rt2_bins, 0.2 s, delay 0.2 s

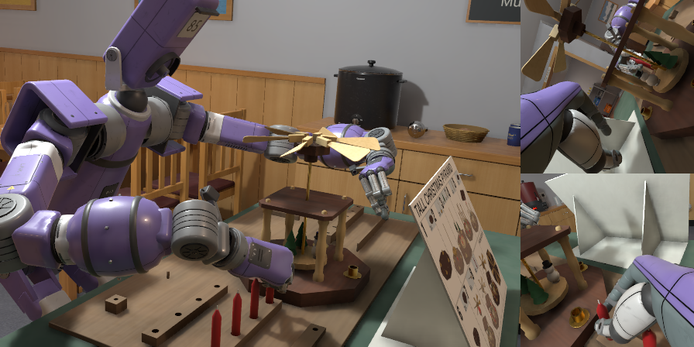R 563 -165 79, -23 67 -71, 94 33 0, 2, tips 15 34 124, 16 58 125, 7 44 72, -10 40 63. L 672 146 135, 47 -46 -75, 17 88 -44, 13, tips 15 -27 124, 15 -66 126, 6 -44 74, -10 -40 66. Base. Camera 912 -962 485, -42 87 -25, 89 45 6

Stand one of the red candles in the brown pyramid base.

0 139 131 137 128 126 131 255 128 128 128 128 128 128 128 128 127 128 128 127 128 128 128 128 128 128 222 128 128 128 128 128 128 128 128 128 128 128 128 128 128 128
